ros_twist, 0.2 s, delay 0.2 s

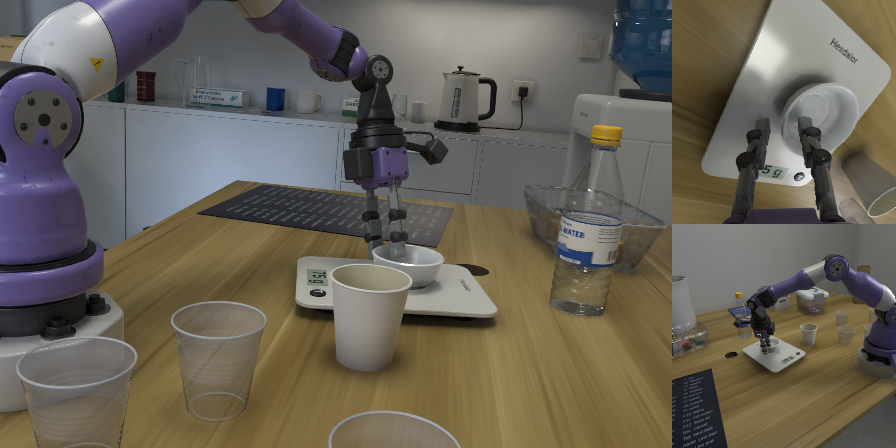R 406 26 51, 0 -27 -96, 0 -96 27, 28. Camera -97 -540 264, 58 78 -24, 81 -58 7

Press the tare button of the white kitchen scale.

twist: {linear: {x: -0.071, y: 0.001, z: 0.092}, angular: {x: 0.17, y: -0.01, z: 0.00}}
gripper: {position: 0.028}
